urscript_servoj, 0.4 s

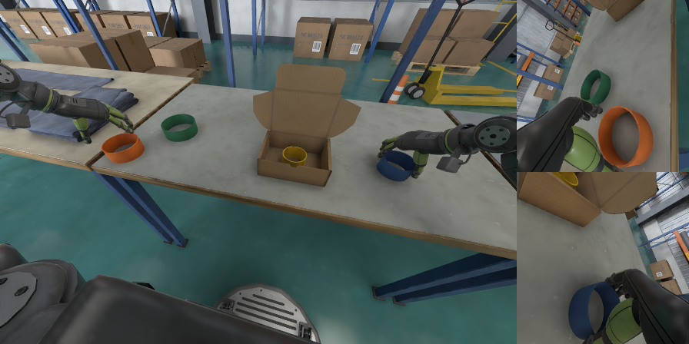R joints 63 56 -47 95 74 -70 -20, 562 -300 38, 20 -18 -96, 70 72 1, 88, tips 15 -4 125, 21 99 125, 4 98 125, -12 94 122, -28 95 107. L joints 71 90 -57 74 112 -74 -66, 427 590 81, 17 19 -97, -72 70 1, 96, tips 15 12 123, 21 -105 125, 4 -106 126, -13 -107 122, -28 -104 102. Torso joints 226. Base. Head 14 48. Camera 97 20 414, 65 16 -74, 24 -97 0
servoj([1.0978, 0.9854, -0.8199, 1.6619, 1.2854, -1.2296, -0.3551]) # right
rq_move(22) # right
set_thumb([0.015, -0.004, 0.125]) # right
set_index([0.021, 0.099, 0.125]) # right
set_middle([0.004, 0.098, 0.125]) # right
set_ring([-0.012, 0.094, 0.122]) # right
set_little([-0.028, 0.095, 0.107]) # right
servoj([1.2405, 1.5695, -0.9990, 1.2901, 1.9570, -1.2884, -1.1597]) # left
rq_move(0) # left
set_thumb([0.015, 0.012, 0.123]) # left
set_index([0.021, -0.105, 0.125]) # left
set_middle([0.004, -0.106, 0.126]) # left
set_ring([-0.013, -0.107, 0.122]) # left
set_little([-0.028, -0.104, 0.102]) # left
set_torso([0.226])
set_base([0.000, 0.000, 0.0000])
set_head([0.2467, 0.8377])

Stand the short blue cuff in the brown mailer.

servoj([1.2469, 0.9143, -0.7969, 1.6881, 1.3316, -1.3985, -0.3067]) # right
rq_move(61) # right
set_thumb([0.015, 0.000, 0.126]) # right
set_index([0.020, 0.095, 0.126]) # right
set_middle([0.004, 0.097, 0.125]) # right
set_little([-0.028, 0.095, 0.106]) # right
servoj([1.2397, 1.5707, -0.9997, 1.2901, 1.9585, -1.2875, -1.1612]) # left
set_index([0.021, -0.106, 0.124]) # left
set_middle([0.004, -0.107, 0.125]) # left
set_ring([-0.013, -0.107, 0.121]) # left
set_head([0.2454, 0.8377])
